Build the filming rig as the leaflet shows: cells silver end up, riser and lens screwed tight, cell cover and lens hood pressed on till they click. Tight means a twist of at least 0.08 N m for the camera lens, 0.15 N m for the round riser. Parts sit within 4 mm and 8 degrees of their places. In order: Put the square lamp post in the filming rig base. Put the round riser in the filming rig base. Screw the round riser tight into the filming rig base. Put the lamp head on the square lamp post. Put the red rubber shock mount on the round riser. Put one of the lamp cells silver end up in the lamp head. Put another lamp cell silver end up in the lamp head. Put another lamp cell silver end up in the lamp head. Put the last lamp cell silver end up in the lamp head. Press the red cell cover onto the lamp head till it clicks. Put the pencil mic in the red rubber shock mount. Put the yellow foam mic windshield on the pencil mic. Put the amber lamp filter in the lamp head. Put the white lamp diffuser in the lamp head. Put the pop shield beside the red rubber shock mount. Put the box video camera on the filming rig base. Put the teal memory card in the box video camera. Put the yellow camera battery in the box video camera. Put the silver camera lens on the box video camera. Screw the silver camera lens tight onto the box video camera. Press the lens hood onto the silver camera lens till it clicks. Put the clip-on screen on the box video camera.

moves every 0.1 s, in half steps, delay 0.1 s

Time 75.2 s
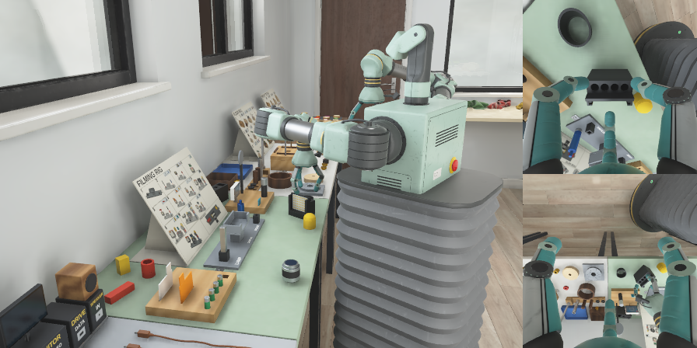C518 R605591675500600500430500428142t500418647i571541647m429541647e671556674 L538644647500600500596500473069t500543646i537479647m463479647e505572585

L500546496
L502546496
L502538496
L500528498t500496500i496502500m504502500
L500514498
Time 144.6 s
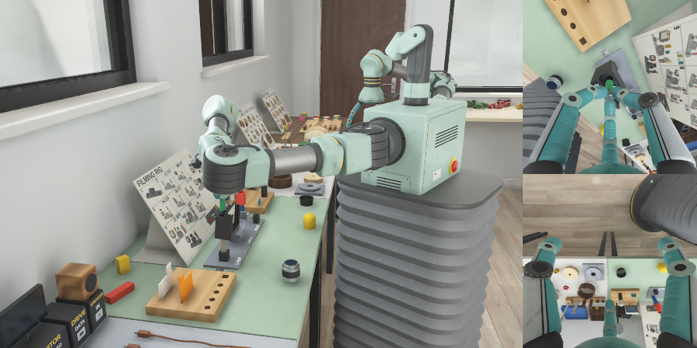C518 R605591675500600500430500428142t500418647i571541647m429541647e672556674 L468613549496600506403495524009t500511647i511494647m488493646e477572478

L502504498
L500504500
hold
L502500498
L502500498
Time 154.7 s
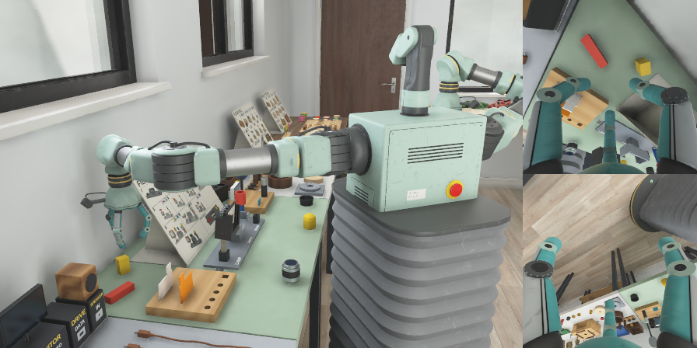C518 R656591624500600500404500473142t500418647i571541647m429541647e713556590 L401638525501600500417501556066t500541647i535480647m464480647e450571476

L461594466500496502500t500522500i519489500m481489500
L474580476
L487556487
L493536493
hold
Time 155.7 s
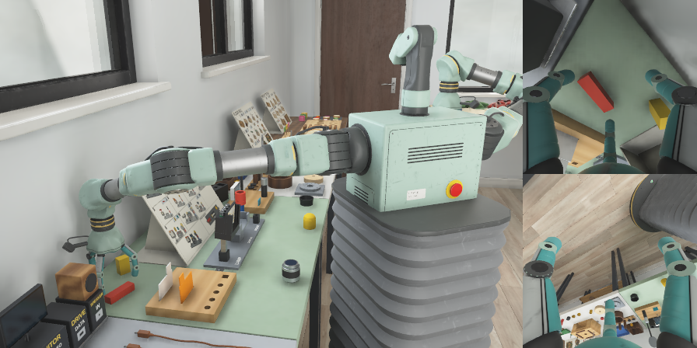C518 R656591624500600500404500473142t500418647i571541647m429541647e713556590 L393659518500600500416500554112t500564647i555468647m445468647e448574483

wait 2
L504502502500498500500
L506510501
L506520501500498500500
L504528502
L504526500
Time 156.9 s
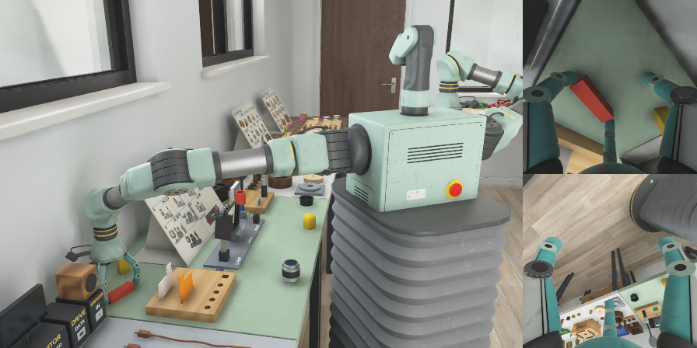C518 R656591624500600500404500473142t500418647i571541647m429541647e713556590 L394666519500600500415500553101t500558647i551471647m449471647e448576486

Lt500499500i496503500m504502500
Lt500498500i495502500m504502500
Lt500497500i500499500m500499500
Lt500497500i500499500m500499500
Lt500497500
Lt500497500
hold
Lt500497500
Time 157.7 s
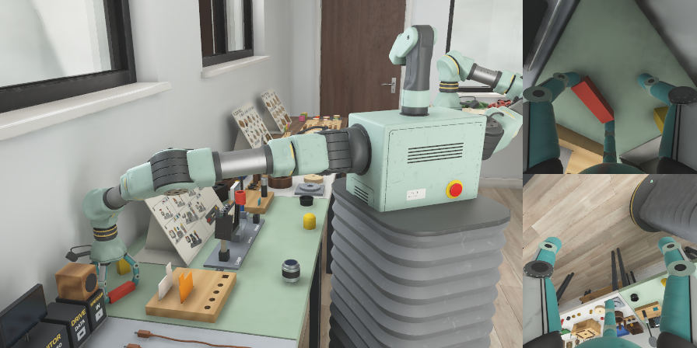C518 R656591624500600500404500473142t500418647i571541647m429541647e713556590 L394666519500600500415500553094t500552647i549472647m450471647e448576486

hold
Lt500496500
Lt500496500
Lt500496500
L502488498t500496500
L502478498t500495500
L502464498t500495500
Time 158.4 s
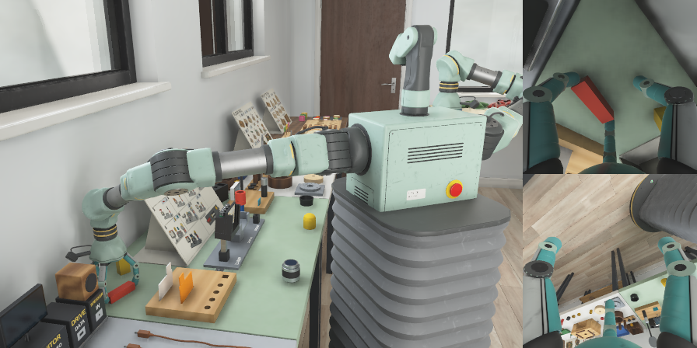C518 R656591624500600500404500473142t500418647i571541647m429541647e713556590 L393665519500600500415500553090t500545647i549472647m450471647e448575485

L504454500t500495500
L504440498t500495500
L504426498t500495500
L502410498t500495500
L502398500t500494500
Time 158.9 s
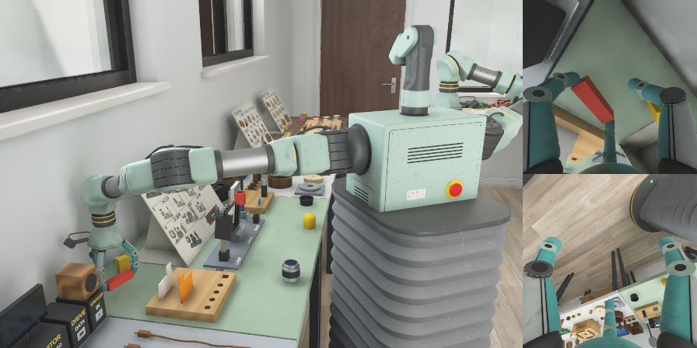C518 R656591624500600500404500473142t500418647i571541647m429541647e713556590 L394654519500600500415500553085t500538647i549472647m450471647e449573481

Re500500502 L502392500t500494500e504492484
L502394500t500494500e503496490
L502402500t500494500
L504418498t500494500
L504442498t500494500
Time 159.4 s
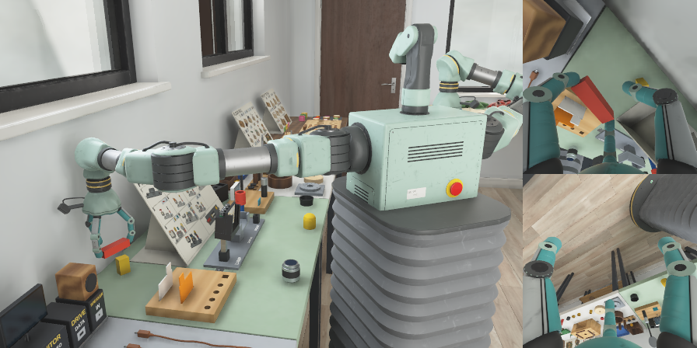C518 R656591624500600500404500473142t500418647i571541647m429541647e713556590 L394629519500600500415500553078t500527647i549472647m450471647e450570477

L502462498t500494500
L502480500t500495500
L502490500t500495500
Lt500495500
Lt500495500
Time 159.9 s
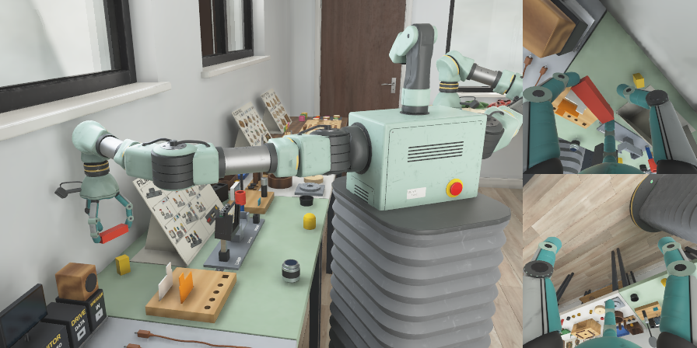C518 R656591624500600500404500473142t500418647i571541647m429541647e713556590 L394622519500600500415500553073t500520647i549472647m450471647e450569477

Lt500495500
Lt500495500
Lt500495500
L504496498t500495500
Lt500495500
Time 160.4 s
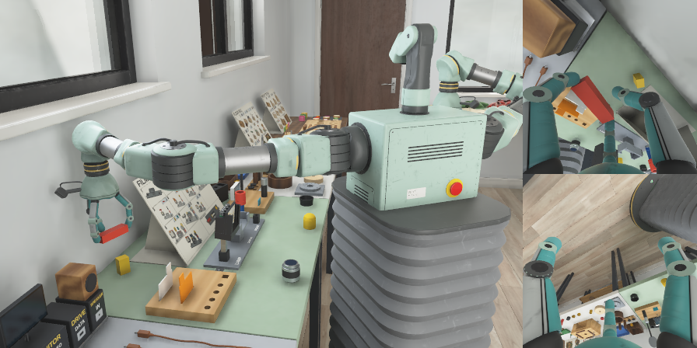C518 R656591624500600500404500473142t500418647i571541647m429541647e713556590 L394622519500600500415500553067t500511647i549472647m450471647e450569477

Lt500495500
Lt500498499i496502500m503502500
Lt500495496i489506500m511506500
Lt500490493i481510498m519511498
Lt500488492i477512497m524513497
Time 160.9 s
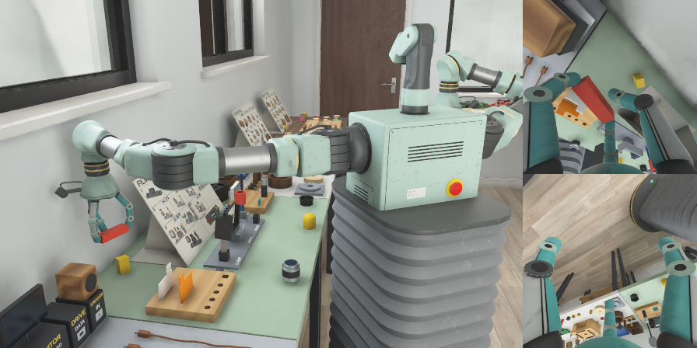C518 R656591624500600500404500473142t500418647i571541647m429541647e713556590 L394622519500600500415500553059t500503644i547475647m452474647e450569477

hold
Lt500496498 B500500501
Lt500497498 B501498507
Li477507497m523506497 B503495518
L504496500 B505492530
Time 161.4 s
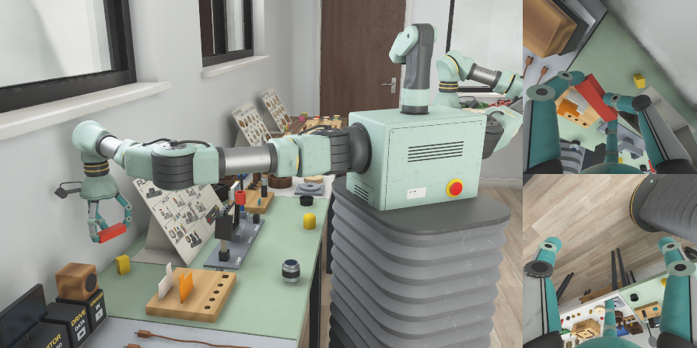C518 R655591625500600500404500472142t500418647i571541647m429541647e712556594 L394622516500600500414500552055t500497641i547479646m453479646e452569475

Lt500497498 B506489541
Li477506497 B508487551
B510485560
B511483567
B512481573
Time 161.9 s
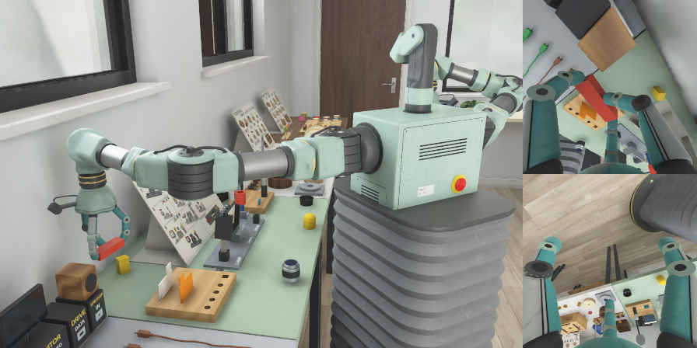C518 R639591641500600500411500455142t500418647i571541647m429541647e699556622 L402622487500600500407500535055t500498641i547479646m453479646e467569454

B512481577
B513480579
B513480580
B513480579
Li477505497 B513481576
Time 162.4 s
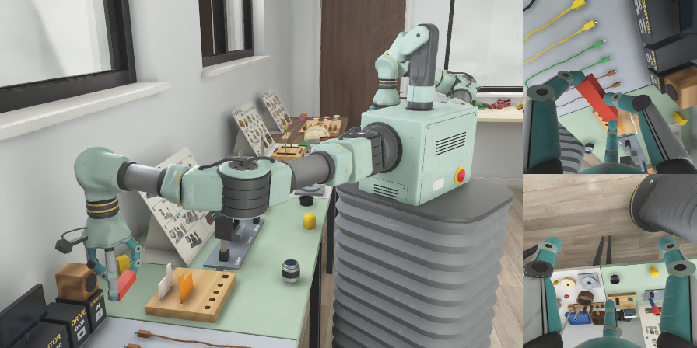C518 R611591658500600500425500434142t500418647i571541647m429541647e677556652 L421622448500600500401500510055t500497641i547479646m453479646e490569435

B512482571
B510483566
Lm523505497 B509485558
B508488549
B506490538
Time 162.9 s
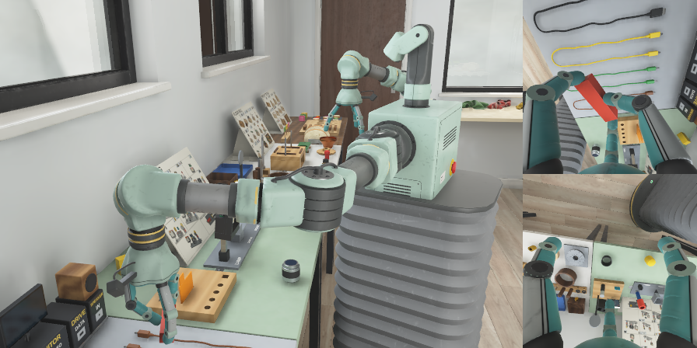C518 R577591667500600500446500416142t500418647i571541647m429541647e640556680 L452622414500600500401500483055t500497641i547479646m453478646e524569419

Li476505497 B504493527
B503496516
hold
hold
hold
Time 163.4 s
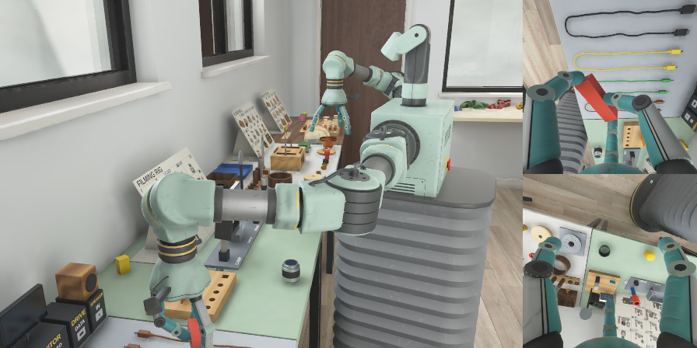C518 R568591668500600500452500412142t500418647i571541647m429541647e633556685 L461622406500600500403500476055t500497641i547479646m453478646e531569417

hold
hold
hold
R494500505 L503490510
R482500506t500504500i497498500m503498500 L504484522500502500500
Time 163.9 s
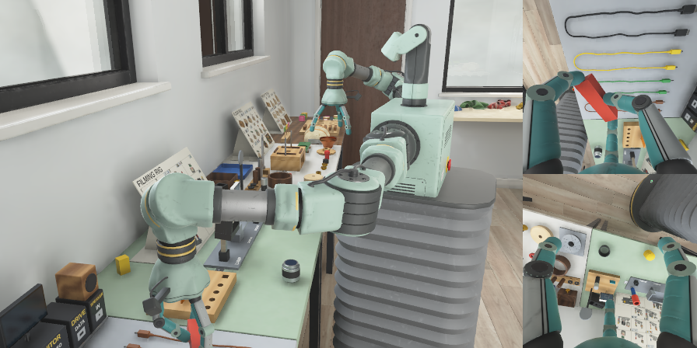C518 R568591667500600500452500412142t500418647i571541647m429541647e633556684 L461622406500600500403500476055t500497641i547479646m453478646e531569417

R465500509t500505500i496498500m504498500 L506474542500506500500
R449502513t500508500i493496500m507496500 L506466564500508500500m524505497
R437506518t500511500i490495500m510495500 L506460590500512500500
R432510521t500510500i491495500m509495500 L507458614500512500500
R426514521t500507500i491495500m509495500 L508460628500514500500
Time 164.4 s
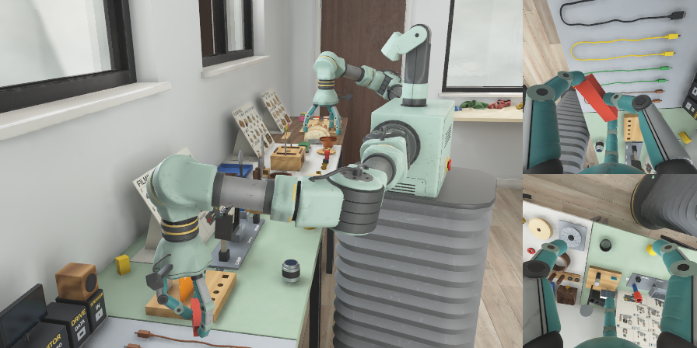C518 R557592670500600500452500412124t500430647i560535647m440535647e621554685 L462616420500600500402500482055t500497641i547479646m453478646e531568417

R422518521t500505500i491495500m509495500 L509464634502512500500i476504497
R418522522t500505500i491494500m509495500 L509468636502512500500m524504497
R418526522t500506500i491494500m509494500 L509474638502512500500t500498499
R416532522t500507500i491495500m509494500 L509478638502512500500
R414538524t500508500i490495500m509494500 L511480638502512500500
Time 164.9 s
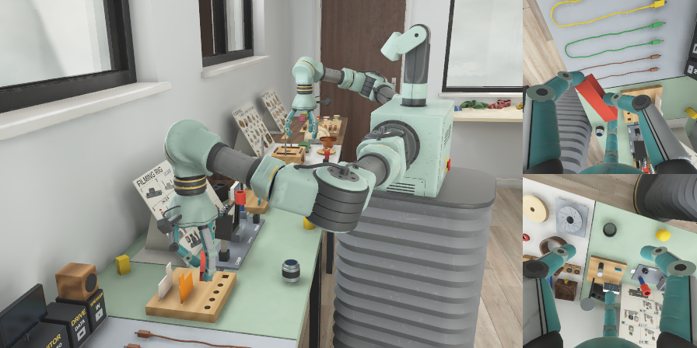C518 R537597675500600500452500412097t500440647i547527647m453527647e604555683 L462609452500600500400500492055t500498641i547478646m453478646e522569422

R410548525t500508500i490494500m510494500 L511482638502512500500
R406560525t500508500i490494500m510494500 L509484640502512500500t500497498e423504561
R408576525t500508500i489494500m511494500 L509488640500510500500
R412588524t500510500i489494500m511494500 L509490640500510500500
R426602521t500512499i495497499m506497499 L511496638502512498500
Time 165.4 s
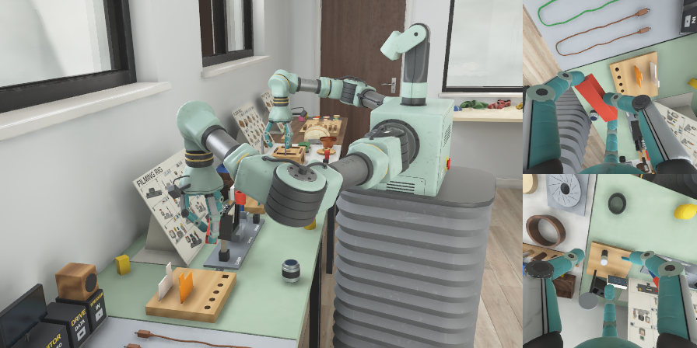C518 R517609680500600500452500412069t500451647i534520647m466519647e587560679 L463606481499600500400499500055t500497641i547478647m453478646e508570432

R439604516t500512499i496497499m505498499 L511496638502512500500
R459594510t500509500i499499500m501499500 L511496638502512500500
R474580506t500505499i490494497m510494497e472532485 L511498640500510500500t500498499e435480603
R488556505t500502500i499499500m501499500e479540486 L509502640500510500500e442474606
R496534502500502502500t500506499i494497498m506497498 L511506638500512500500e448486613
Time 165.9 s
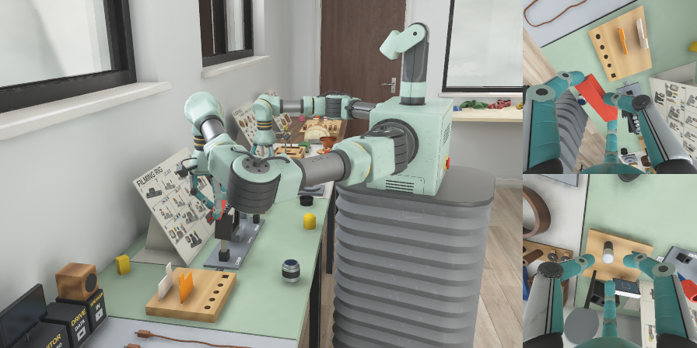C518 R503634683500600500452500412041t500467646i523513645m477513645e573573672 L464606517500600500401500510055t500498641i547478647m453478646e488569458

R502516500t500514496i486492494m514492494 L511512638502512500500
Rt500501500i500500501m500500501 L509518634502512500500
Rt500496502i507504503m493504503 L507524622502512502500
L508530604502512502500
Rt500498501 L507536572502510502500
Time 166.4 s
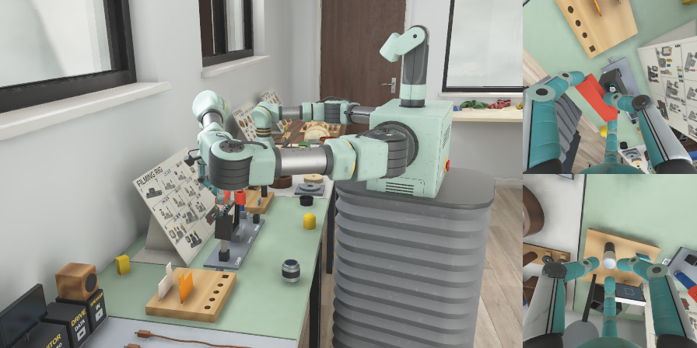C518 R502638684500600500451500413037t500471646i522513646m478513646e573576672 L465610549500600500402500520055t500498641i547478647m453478646e480571484

L504536542502506500500
L503526516
L502514504
L502506500m524504497
L502504498
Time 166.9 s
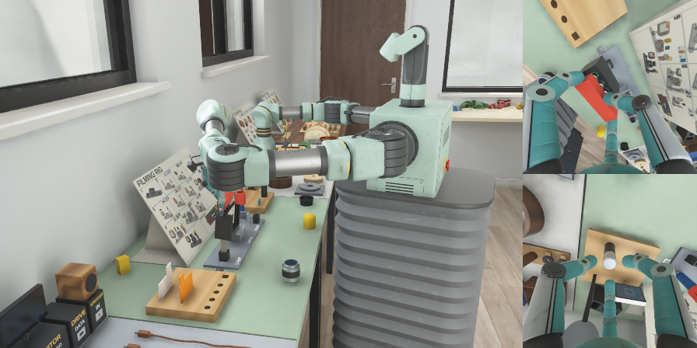C518 R502638684500600500451500413043t500470647i525515647m475514647e573576672 L465617557500600501403500524055t500498641i547478647m453478646e479575489

L502504500
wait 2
L502498498i475504496
hold
L504500498
hold
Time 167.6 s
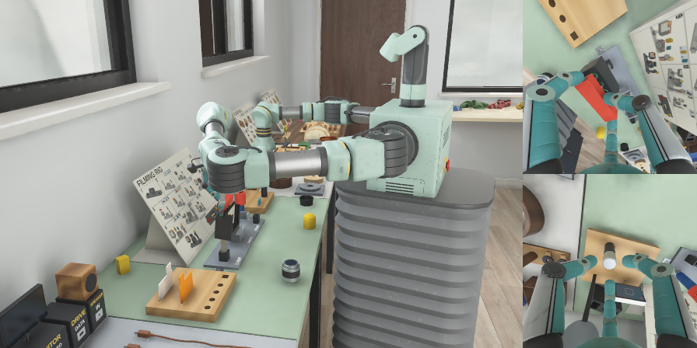C518 R502638684500600500451500413043t500470647i525515647m475514647e573576672 L465618557500600501403500524055t500497641i547478646m453478646e479575489

hold
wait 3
L502496496
hold
L502498496
L502498498
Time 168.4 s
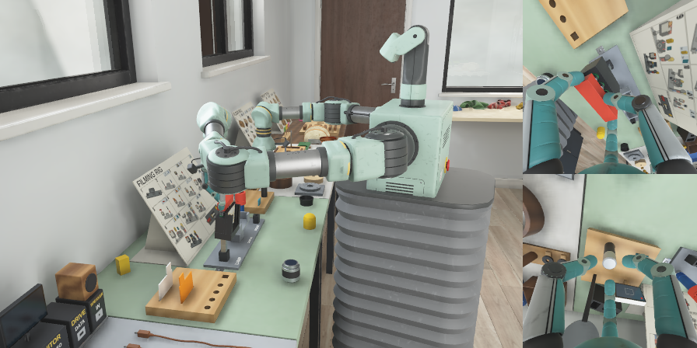C518 R502638684500600500451500413043t500470647i525515647m475514647e573576672 L465618556500600501403500524055t500497641i547478646m453478646e479575489

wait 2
L500500500
L500504502
hold
L502504500
hold
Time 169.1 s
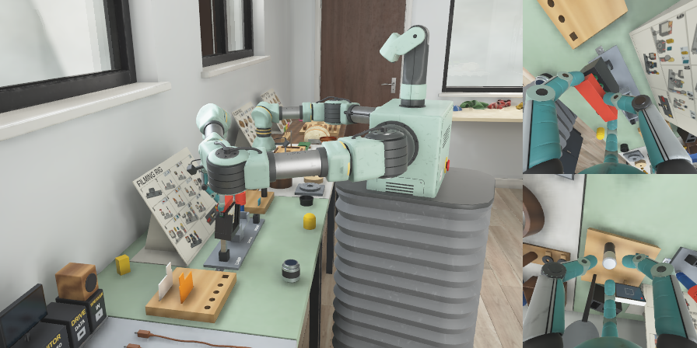C518 R502638684500600500451500413043t500470647i525515647m475514647e573576672 L465619557500600501403500524055t500497641i547478646m453478646e479576489

L502502498
L502504498
L502506498
L502504500
L502502500
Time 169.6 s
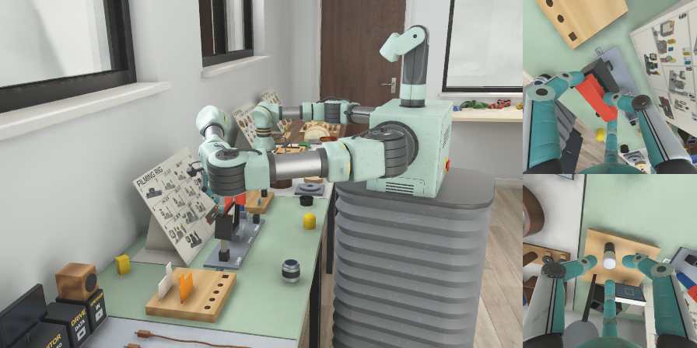C518 R502638684500600500451500413043t500470647i525515647m475514647e573576672 L465621557500600501403500524055t500497641i547478646m453478646e479577489

L502502500m525504497
hold
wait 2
L502502500498500500500
L500506500
L500508500498500500500
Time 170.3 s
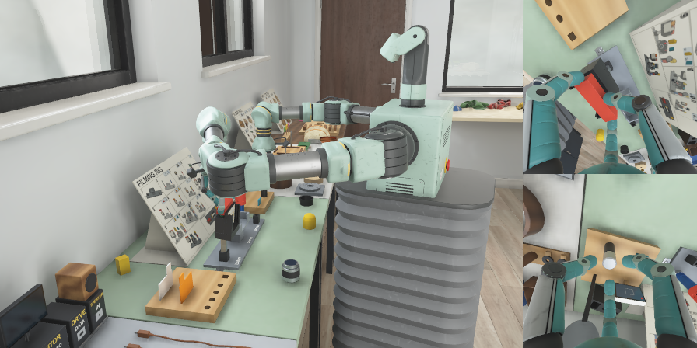C518 R502638683500600500451500413043t500470647i525515647m475514647e573576672 L465622557500600500403500524055t500497641i547478646m453478647e479578489

L502508500
L502508500
L502506500
L502506498
L502508498
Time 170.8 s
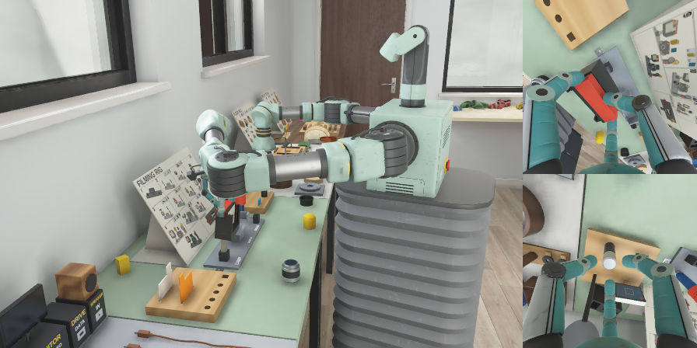C518 R502638684500600500451500413043t500470647i525515647m475514647e573576672 L465624557500600499403500524055t500497641i547478646m453478646e479578490

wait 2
L502502498t500499499
L502498498i475504497
L502494498
L502492498
L504490498
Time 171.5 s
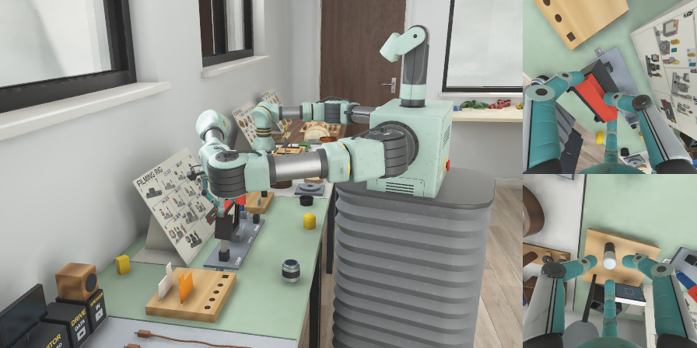C518 R502638684500600500451500413043t500470647i525515647m475514647e573576672 L465624557501600499403501524055t500498641i547478646m453478647e479578490

L504490498
L504490498
hold
hold
hold
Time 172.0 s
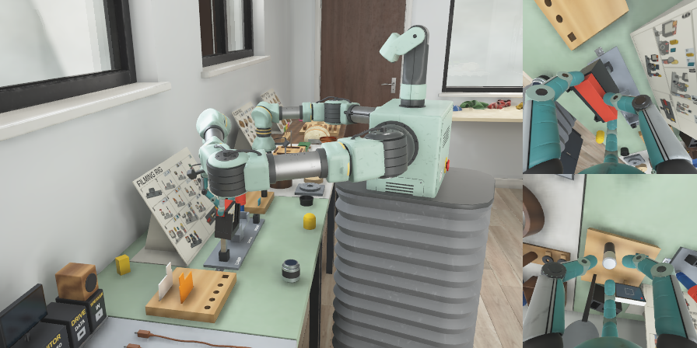C518 R502638684500600500451500413043t500470647i525515647m475514647e573576672 L465623557500600499403500524055t500498641i547478646m453478647e479578489

hold
L502498500i474504496
L502500500
L502502498
L502502498i481503498m519504498
Lt500499500i493501500m506501500
Lt500501500i501500500m499500500
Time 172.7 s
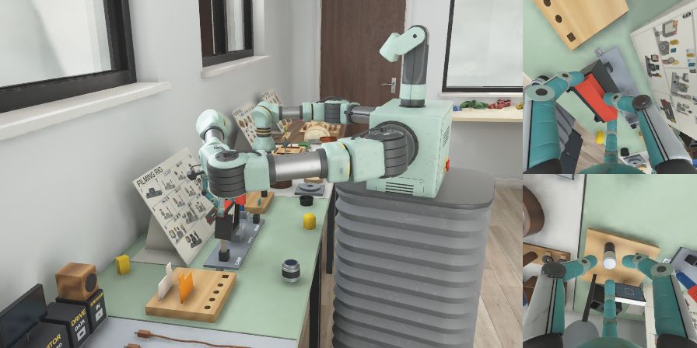C518 R502638684500600500451500413043t500470647i525515647m475514647e573576672 L464624557500600500403500524056t500498641i547478646m452477647e479578489

Lt500502500i502499500m498499500
Lt500504500i503498500m498498500
Lt500505500i503498500m497498500
Lt500524504i508492500m492492500
Lt500537505i514488500m486488500
Lt500550505i519485500m483487500
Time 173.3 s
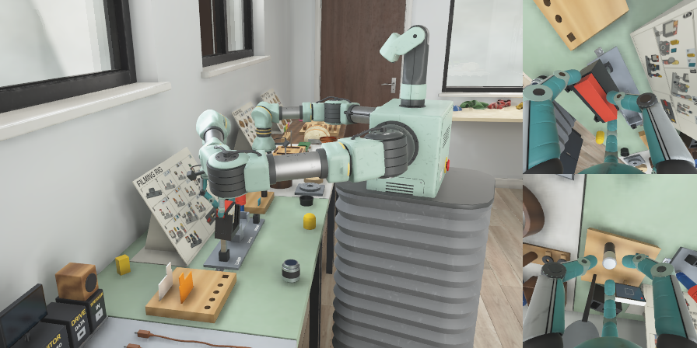C518 R502638684500600500451500413043t500470647i525515647m475514647e573576672 L465624557500600499403500524076t500514644i554472647m445472647e479578490

Lt500539503m486490500
Lt500525500
Lt500511499i500499500m499498500
Li496501500m503501500
Li495502500m505502500
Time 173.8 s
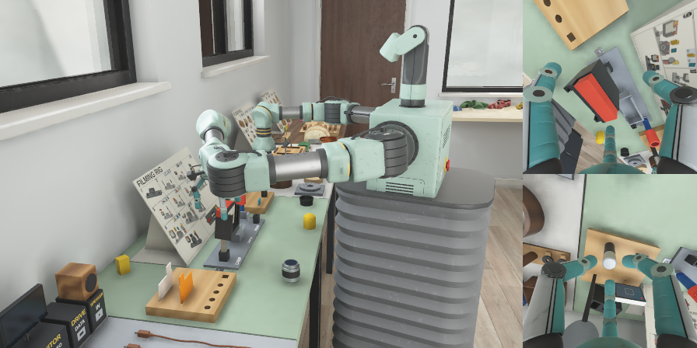C518 R502638684500600500451500413043t500470647i525515647m475514647e573576672 L465624557500600499403500524134t500563647i570460647m429460647e479578490

Li495503500m505503500
Li495503500m505503500
Li495503500m505503500
Li495503500m505503500
Li494503500m505503500
Li495503500m506503500
